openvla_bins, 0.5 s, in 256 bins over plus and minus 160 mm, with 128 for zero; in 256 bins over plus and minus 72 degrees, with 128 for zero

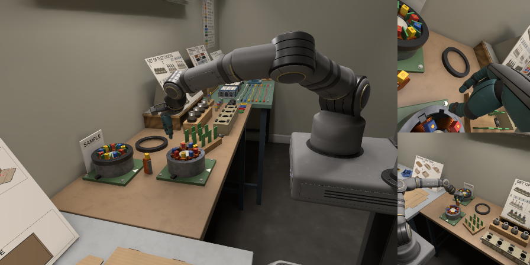R -103 5 854, 7 91 40, -42 -34 84, 13, tips 13 22 105, 13 59 105, 5 37 55. Base. Camera 1274, -5 -92 -38

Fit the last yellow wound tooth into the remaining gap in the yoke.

86 163 107 126 117 123 66 128 128 128 127 127 128 128 128 131 128 128 128
